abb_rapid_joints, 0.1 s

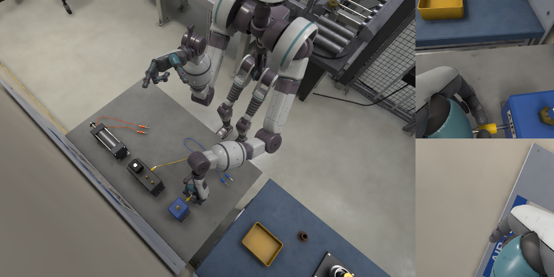R joints 55 -13 -12 135 -7 -83 97, 672 -10 1445, 67 73 10, 74 -67 -11, 85, tips 21 -14 152, 22 129 153, 8 55 93. L joints 53 20 -25 88 8 -101 129, 833 248 889, 48 -31 -82, 12 -90 41, 0, tips 25 -42 133, 28 -69 136, 9 -55 80. Torso joints 515. Base. Camera 997 446 2110, -35 -26 -90, -67 74 5
T_ROB_R: MoveAbsJ [55.5,-12.6,-12.4,134.8,-6.9,-82.9,97.1], vmax, fine, tool0;
T_ROB_R: g_MoveTo 85.5;
T_ROB_R: Set_thumb [21.4,-13.9,151.8];
T_ROB_R: Set_index [21.7,129.3,152.5];
T_ROB_R: Set_middle [8.4,54.7,93.4];
T_ROB_L: MoveAbsJ [52.8,19.8,-24.6,88.0,8.1,-101.0,128.6], vmax, fine, tool0;
T_ROB_L: g_MoveTo 0.0;
T_ROB_L: Set_thumb [24.9,-42.1,132.8];
T_ROB_L: Set_index [28.3,-69.1,135.6];
T_ROB_L: Set_middle [8.7,-55.4,80.2];
Set_torso [515.5];
Set_base [0.0,0.0,0.0];

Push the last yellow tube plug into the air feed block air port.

T_ROB_R: MoveAbsJ [55.4,-12.6,-12.3,134.7,-6.8,-82.8,97.1], vmax, fine, tool0;
T_ROB_R: g_MoveTo 85.4;
T_ROB_R: Set_thumb [21.2,-13.5,151.9];
T_ROB_R: Set_index [22.0,129.5,152.5];
T_ROB_R: Set_middle [8.8,54.7,93.8];
T_ROB_L: MoveAbsJ [54.1,19.3,-24.8,86.1,8.4,-101.9,127.8], vmax, fine, tool0;
T_ROB_L: g_MoveTo 0.3;
T_ROB_L: Set_thumb [27.9,-56.1,125.8];
T_ROB_L: Set_index [30.3,-56.1,128.6];
T_ROB_L: Set_middle [8.7,-55.4,80.0];
